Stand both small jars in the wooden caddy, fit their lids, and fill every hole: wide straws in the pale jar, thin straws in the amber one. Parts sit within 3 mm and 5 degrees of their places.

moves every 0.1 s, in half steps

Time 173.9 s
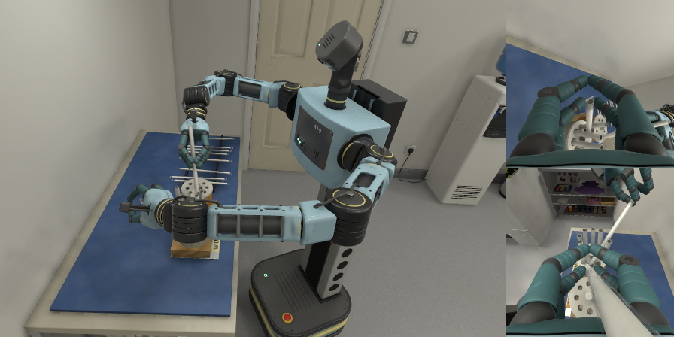C536 R465631434506554416400499492000t518494631i519507631m481513632r481487632e480617553 L440630387432538563514423562000t519504631i519491631m481487631r481513631e554609362

R502452527524504507500 L503494503499500501500
R503446531528506508500 L506490506497500503500
R505440538533508509500 L510482510492500506500
R505436541536508509500 L513478515489500509500
R505434541537508511500 L515470522485502510500e514474497
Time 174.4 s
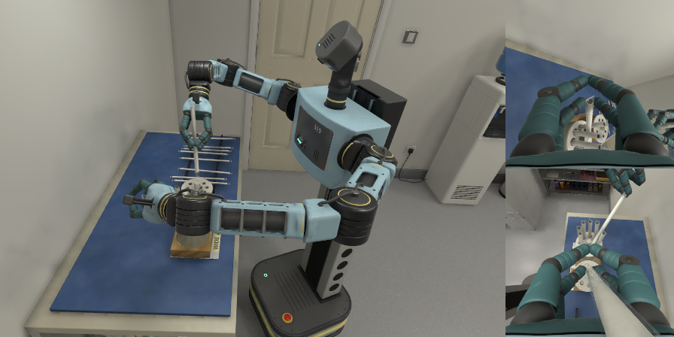C536 R465619442499572431400495496000t518494631i519507631m481513632r481487632e480605551 L441627389431539561517426565000t519504631i519491631m481487631r481513631e555607361

R504436540537508511500 L517466525482502513500
R504444534533508509500 L520462534479504516500
R502452530528506508500 L523460539476504519500
R503462523523504505500 L525458543475506520500
R503472517516502504500 L528458549472508520500
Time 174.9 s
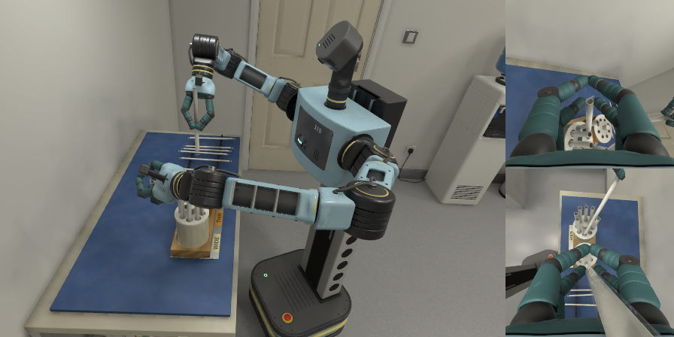C536 R465609449492585448401490499000t518494631i519507631m481513632r481487632e481595546 L445619396427539557527441576000t519504631i519491631m481487631r481513631e561601359

R503484511509502503500 L531458552471510522500
L532460556472512523500
L535464559472514526500
L537468560472516526500
L539472557472518526500
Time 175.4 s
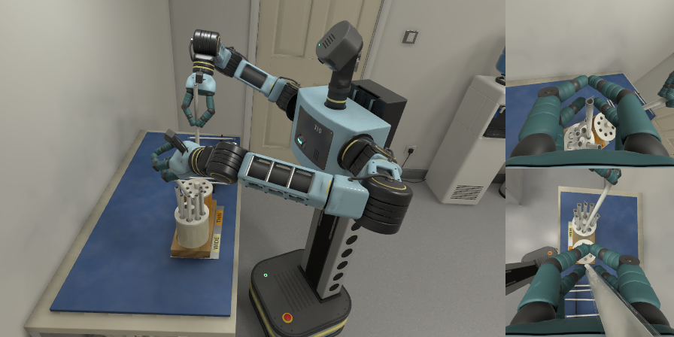C536 R465608449491586450401489499000t518494631i519507631m481513632r481487632e482593545 L452611408425537555544465583000t519504631i519491631m481487631r481513631e567596358

L539476554474518525500
L542482552476520525500
L541486547479520524500
L540490542482520522500
L537492536483518520500e514506494
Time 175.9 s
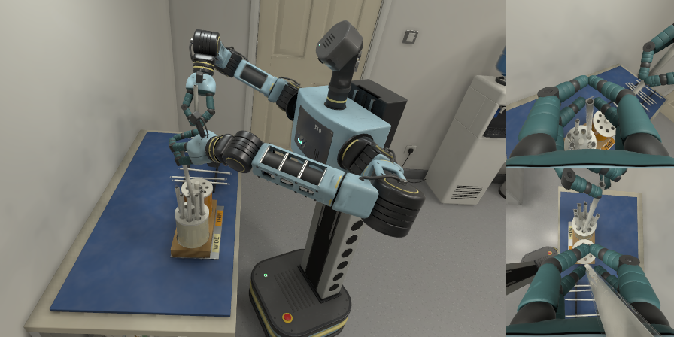C536 R465608449491586450401489499000t518494631i519507631m481513632r481487632e482593545 L461608418427533560559488580000t519504631i519491631m481487631r481513631e571596357

L535496530486516517500
L529496525489514514500
L522500518492510511500
L516500512495508509500
hold
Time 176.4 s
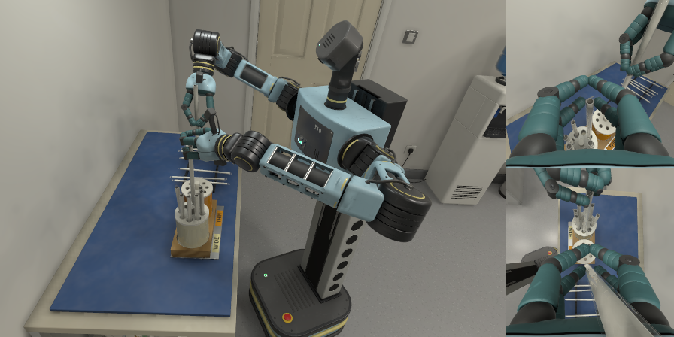C536 R465608449491586450401489499000t518494631i519507631m481513632r481487632e482593545 L465608422429531563566500575000t519504631i519491631m481487631r481513631e574598356

hold
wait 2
L504500501i500504499
L504502501
L504508501
L504514501i500503499
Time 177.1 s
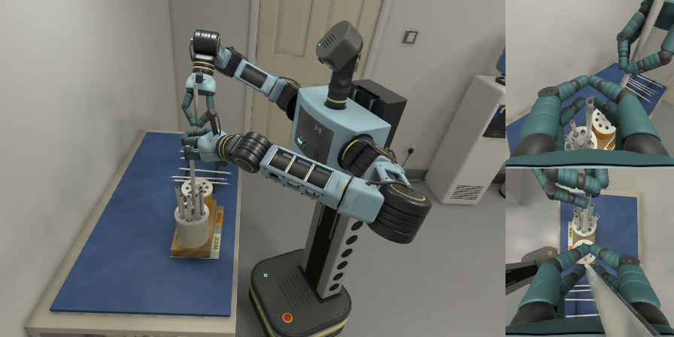C536 R465608449491586450401489499000t518494631i519507631m481513632r481487632e482593545 L466608422429531564567500574000t519504631i519491631m481487631r481513631e574598355

L501522501
L501530501
L501546501
L503562500
L503582500
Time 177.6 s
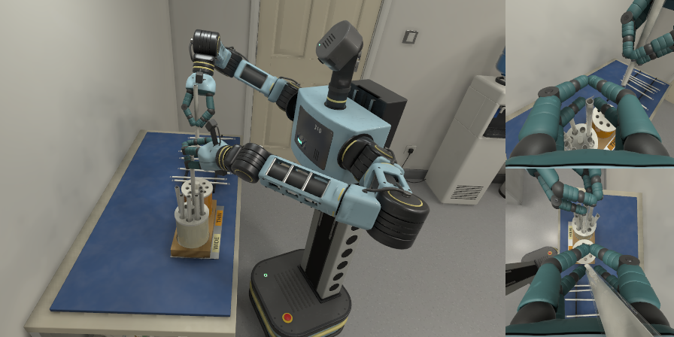C536 R465608449491586450401489500000t518494631i519507631m481513632r481487632e482593545 L466616422429530564567500574000t519504631i519491631m481487631r481513631e574602354

L503594500
L503588500
L503570500
L501542501
hold
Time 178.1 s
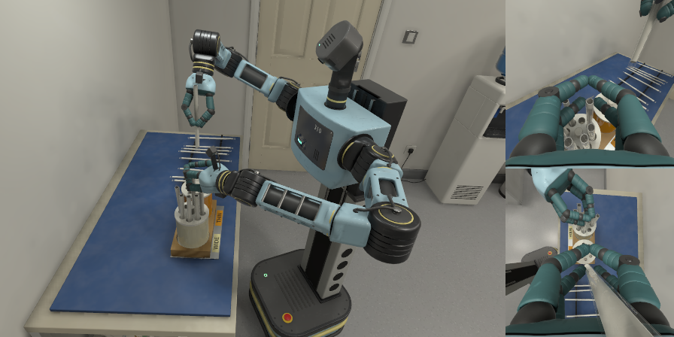C536 R465608449491586450401489499000t518494631i519507631m481513632r481487632e482593545 L466633422429530564567500574000t519504631i519491631m481487631r481513631e574610353

hold
hold
hold
Lt500500499i500502499m500503499r500497499
Lt500506500i500496499m500499499r500501499
Lt500513500i500490500m500495500r500506500
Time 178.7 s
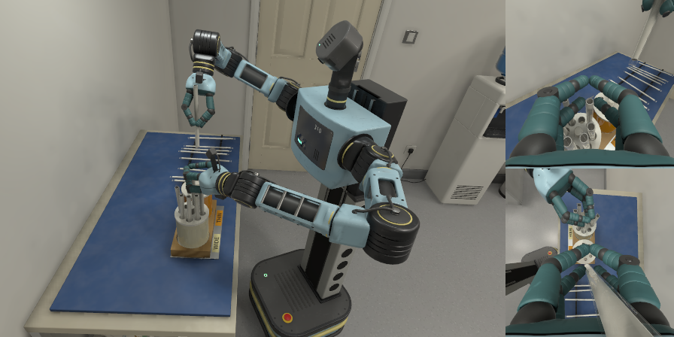C536 R465608449491586450401489500000t518494631i519507631m481513632r481487632e482593545 L466634422429531564567500574002t519508631i519490631m481486631r481514631e573610353

Lt500514500i500488500m500494500r500507500
Li500492500m500494500
Li500496500
hold
hold
L503492500
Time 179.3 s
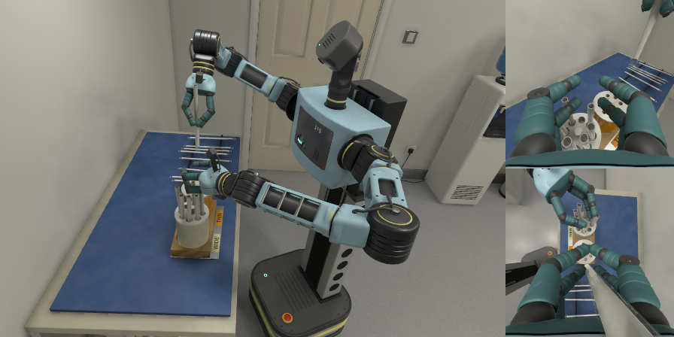C536 R465608449491586450401489500000t518494631i519507631m481513632r481487632e482593545 L466634422429531564567500574024t519520631i519480631m481480631r481520631e573610353

Rt500501499i500498499 L504482501e497488503
L503472506500502500500e497482503
Rt500502499i500497499 L504466513
L508468527499508499500
L514476546496516496500
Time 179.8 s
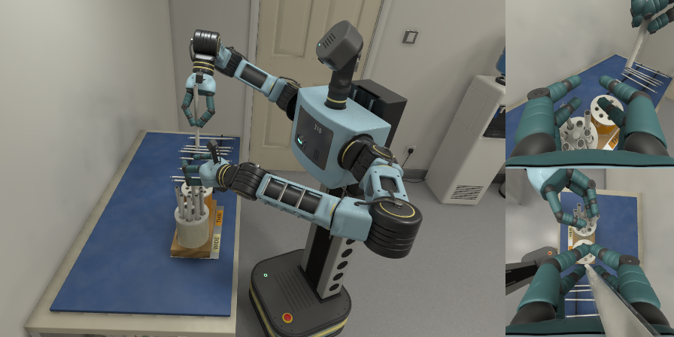C536 R465608449491586450401489500000t518493631i519507631m481513632r481487632e482593545 L467628424431531565569500573024t519520631i519480631m481479631r481520631e573606354

L520484566494524494500
L524488582494530494500
L523492583494530494500
L518496576494526497500
L510502562496518499500
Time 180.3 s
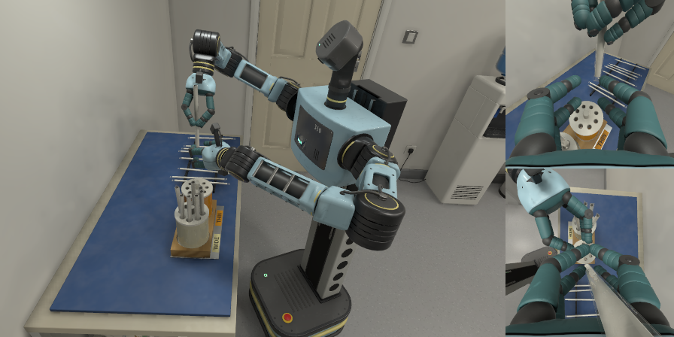C536 R465608449491586450401489500000t518493631i519507631m481513632r481487632e482593545 L471626440446537576582500558024t519520631i519480631m481479631r481520631e566605356

L501510545499510499500
L496512530
hold
hold
hold
hold
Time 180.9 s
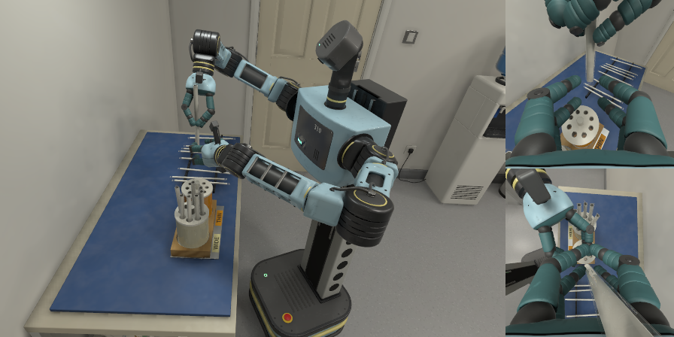C536 R465608449491586450401489499000t518493631i519507631m481513632r481487632e482593545 L470628445449537577583500555024t519520631i519480631m481479631r481520631e561605358

L495502511t500498500i500503499m500504499r500497499
L488508521
L486510526t500499500
L489508520497500500500t500499500i500502500r500497500
L495504514t500499500i500501500r500499500
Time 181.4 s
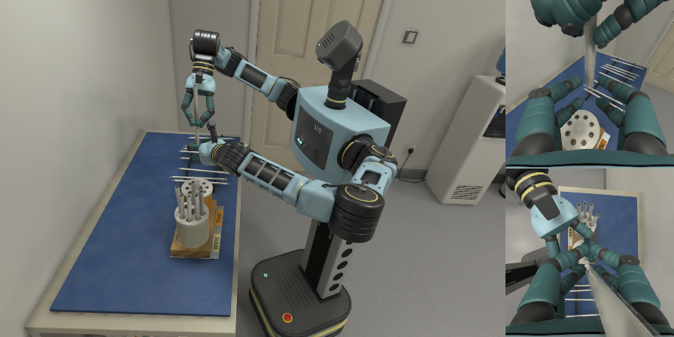C536 R465608449491586450401489500000t518493631i519507631m481513632r481487632e482593545 L468630449449538577583500555019t519518631i519483630m481483630r481517630e557604360

L496502510t500500501i500498501m500499501r500501501
L499502510i500498501
L497502509t500501500
Lm500499500
hold
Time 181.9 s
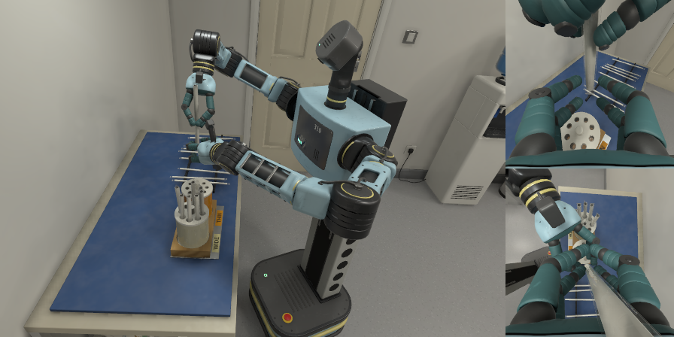C536 R465608449491586450401489500000t518493631i519507631m481513632r481487632e482593545 L467631451449538577583500555021t519519631i519482631m481482631r481518631e556604361

L501500501
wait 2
Lt500495500i500505500m500505500r500495500
hold
Lt500495500i500505500r500495500
Lt500495500i500505500m500505500r500495500
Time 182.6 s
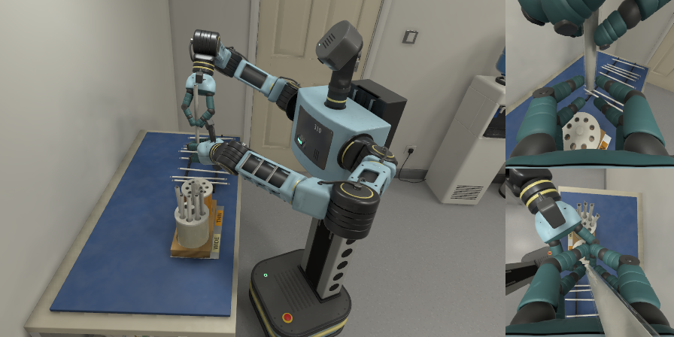C536 R465608449491586450401489500000t518493631i519507631m481513632r481487632e482593545 L467631451449538577583500555013t519514631i519486631m481486631r481513631e555604361

Lt500499500i500501500m500505500r500495500
Lt500501500m500505500r500495500
Lm500505500r500495500
Lm500505500r500495500
Lm500505500r500496500
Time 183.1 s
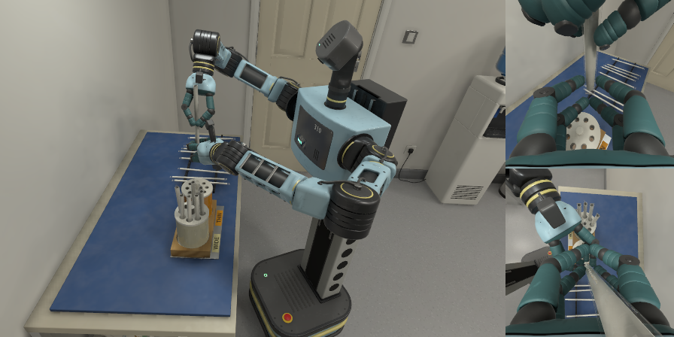C536 R465608449491586450401489500000t518493631i519507631m481513632r481487632e482593545 L467631451449538577583500555013t519515631i519486631m481492631r481507631e555604361

Lt500496498i500505498m500503498r500497498
Li500506498m500503498r500496498
Lt500495499i500507498m500504498r500495498
hold
Lr500496498
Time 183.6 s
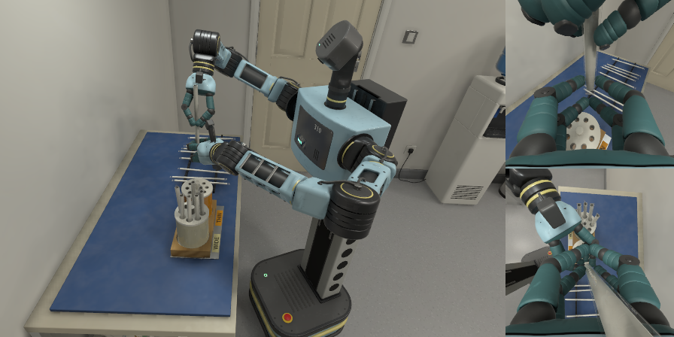C536 R465608449491586450401489500000t518493631i519507631m481513632r481487632e482593545 L467631451449538577583500555011t519514631i519487631m481493631r481506631e555604361

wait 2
Rt500501500i500499499m500496498r500504498
Rt500495501i500505500m500501499r500499499
Rt500488500i500511500m500506499r500494499
Rt500487500i500513500m500507500r500493500
Rm500507500r500494500
Rm500504500
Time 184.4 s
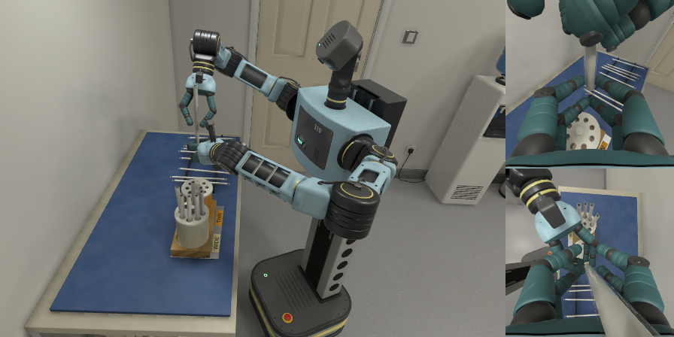C536 R465608449491586450401489500021t519481631i519518631m481519631r481481631e482593545 L467631451449538577583500555011t519513631i519487631m481493631r481506631e555604361

hold
hold
R503498503
R502494507497500500500
R502490510492500500500
R502484513486500497500
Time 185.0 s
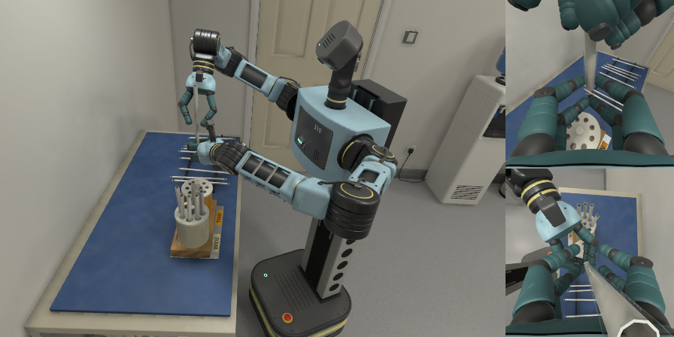C536 R465607450491585449401489500025t519480631i519521631m481521631r481480631e482593546 L467631451449538577583500555011t519513631i519487631m481493631r481506631e555604361

R502478516480498498500
R500472517473498496500e508516541
R502466516469498495500
R502464516465498494500
R500460514460498495500
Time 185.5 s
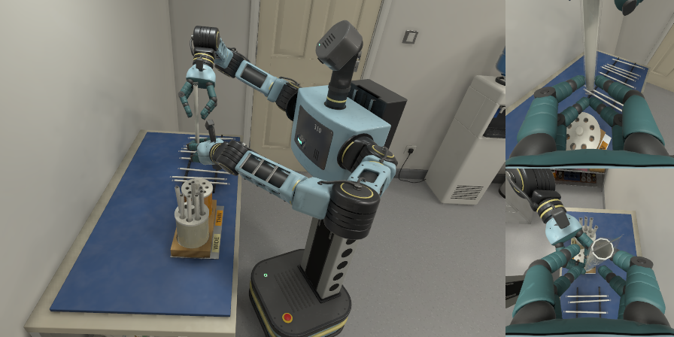C536 R465601453493574433400492501025t519479631i519521631m481521631r481480631e484597555 L467631451449538577583500555011t519513631i519487631m481493631r481506631e555604361

R500458514457498495500
R500456511456498494500
R502456510456498494500
R500456508455496492500
R502458507456496494500
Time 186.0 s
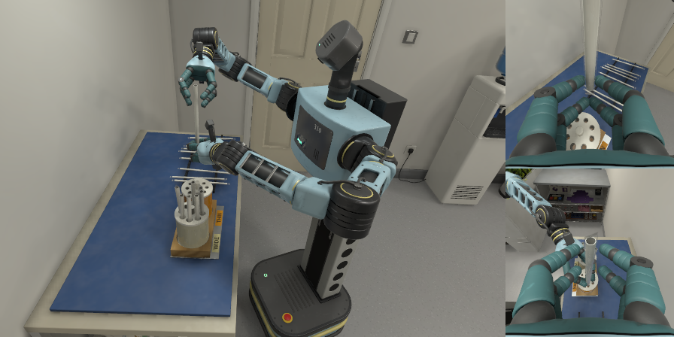C536 R465591455497549413400496501025t519479631i519521631m481521631r481480631e487604564 L467631451449538577583500555011t519513631i519487631m481493631r481506631e555604361

R500458506456498494500
R501460504457498495500
R501464501463498495500
R503468500470498496500
R501470499480500498500
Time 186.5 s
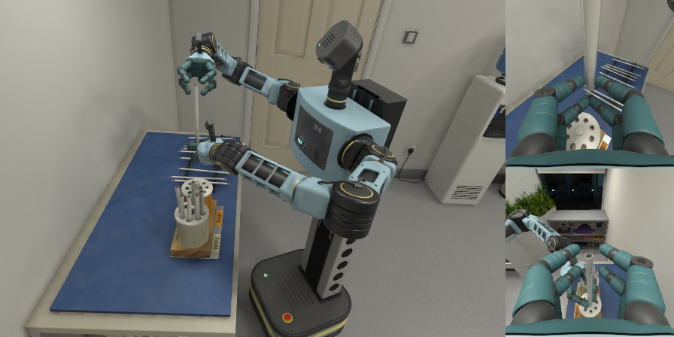C536 R465582456500522402400499500025t519479631i519521631m481521631r481480631e489610569 L467631451449538577583500555011t519513631i519487631m481493631r481506631e555604361

R503474497e500498500
R503478497e497492494
R504484499e499490496
R503490500
hold
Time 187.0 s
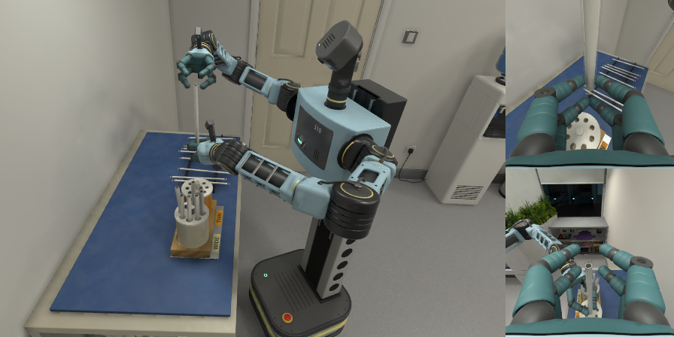C536 R465578455500517402400500500025t519479631i519521631m481521631r481480631e489609569 L467631451449538577583500555011t519513631i519487631m481493631r481506631e555604361

hold
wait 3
R506498497
hold
hold
hold
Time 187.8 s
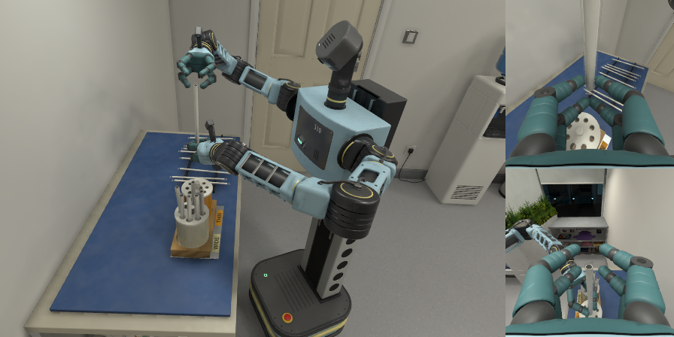C536 R465578455500517402400500500025t519479631i519521631m481521631r481480631e489609569 L467631451449538577583500555011t519513631i519487631m481493631r481506631e555604361

hold
R504500496t500502499i500497499m500497499r500503499
R505500491499498501500r500504499
R507502490t500501500i500498500r500502500
R504502490t500501500i500498500m500498500r500502500
R504500493501500501500
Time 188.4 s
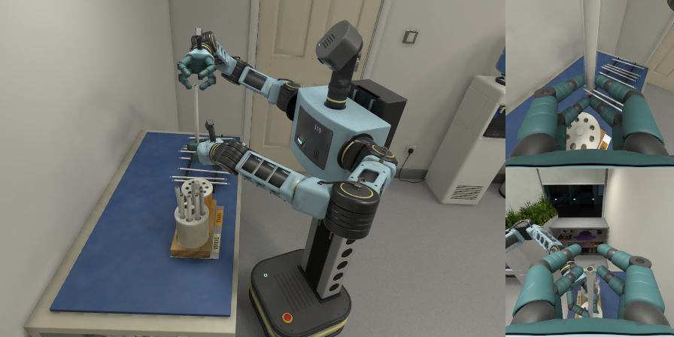C536 R465578453501517401400500499020t519481630i519518630m481518630r481483631e488609568 L467631451449538577583500555011t519513631i519487631m481493631r481506631e555604361

Rt500501501i500499501m500499501r500500501
Rt500501500i500498500m500499500r500502500
Rt500499500i500501500m500501500r500500501
Rt500501500i500501500m500500501r500499500
Rt500504500i500496500m500496500r500505500
Rm500496500
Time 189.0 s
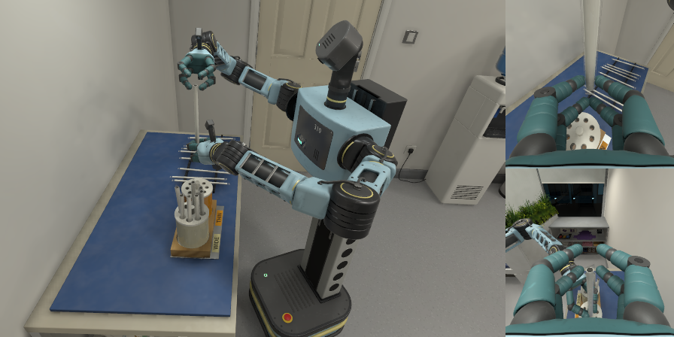C536 R465578453500518402400499500016t519484631i519516631m481516631r481485631e488609568 L467631451449538577583500555011t519513631i519487631m481493631r481506631e555604361

Rt500504500m500495500
Rt500504500i500496500m500495500r500505500
Rt500504500i500496500m500501500r500501500
Rt500504500i500496500m500501499
Rt500504500i500496500m500501499
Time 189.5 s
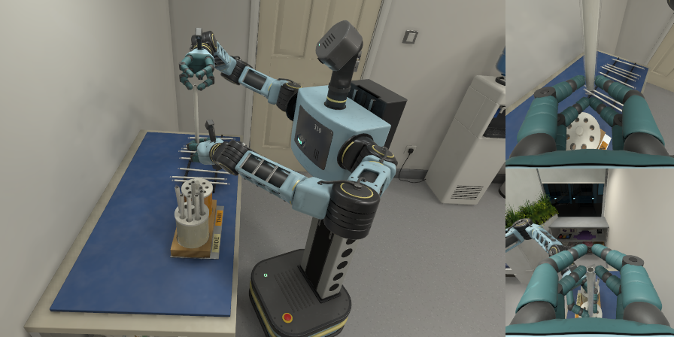C536 R465578453500518402400499500004t519490631i519510631m481515631r481487632e488609568 L467631451449538577583500555011t519513631i519487631m481493631r481506631e555604361

Rt500504500i500496500
Rt500504500i500496500
Rr500502499
Rt500501499i500498499m500497499r500505498
hold
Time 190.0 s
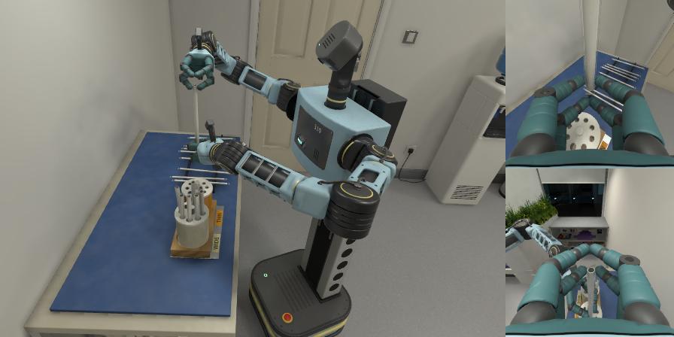C536 R465578453500518402400499500000t518493631i519507631m481515631r481489631e488609568 L467631451449538577583500555011t519513631i519487631m481493631r481506631e555604361

Rt500502499i500497499m500496499r500505499
Ri500497499
hold
Rm500496499
Lt500498499i500505498m500503499r500497499
Lt500499500i500502500m500501500r500499500
Lt500501500i500499500m500499500r500501500
Lt500503500i500497500m500497500r500503500
Lt500505500i500495500m500495500r500505500
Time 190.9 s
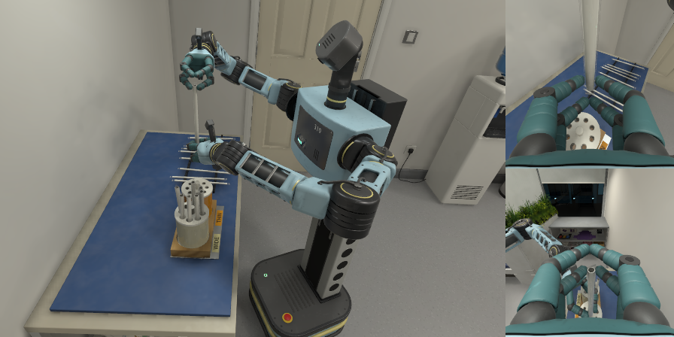C536 R465578453500518402400499500000t518493631i519507631m481515631r481489631e488609568 L467631451449538577583500555014t519515631i519485632m481492631r481507631e555604361

Lt500516500i500484499m500481500r500520500
Lt500526500i500474499m500470500r500531500
Lt500533500i500466500m500462500r500538500
Lt500536499i500463499m500460499r500540499
Lt500521499i500474499m500471499r500529499
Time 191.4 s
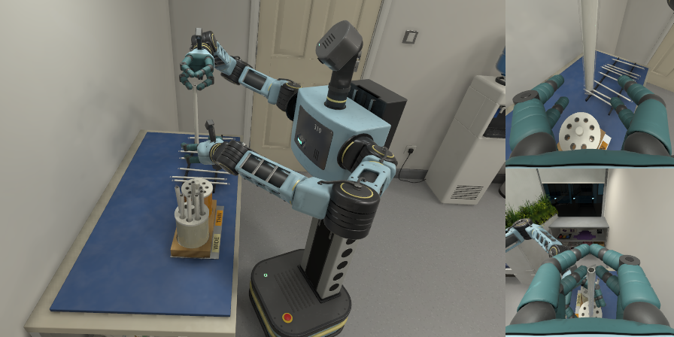C536 R465578453500518402400499500000t518493631i519507631m481515631r481489631e488609568 L467631451449538577583500555086t519553632i519451632m481453632r481546632e555604361

Lt500512499
hold
L504498499t500502500
L511494488
L519488477r500501500e522500488
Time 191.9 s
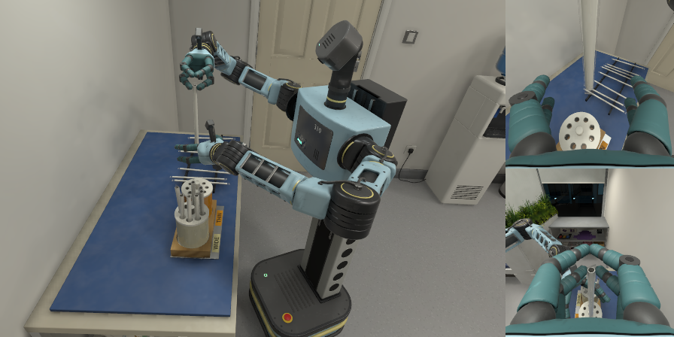C536 R465578453500518402400499500000t518493631i519507631m481515631r481489631e488609568 L467631450449538577583500555112t519565631i519437631m481437631r481563631e556604361

L526484464e534502482
L529484456e543504478
L530488443501494501500
L531492430500488500500
L535496412500482500500
